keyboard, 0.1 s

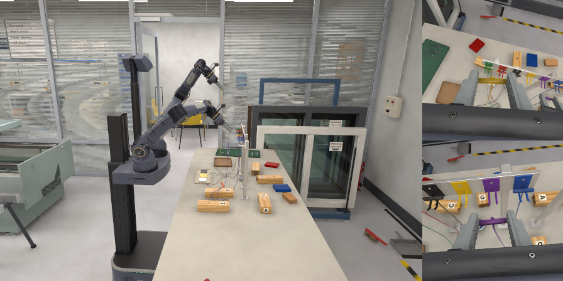R 129 434 1818, 73 68 -4, -5 0 -100, 39. L 81 183 2028, 70 71 9, 14 -1 -99, 39. Base. Camera 1637, 0 27 96, 100 -1 0

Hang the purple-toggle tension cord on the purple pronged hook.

R> x10 L> x39
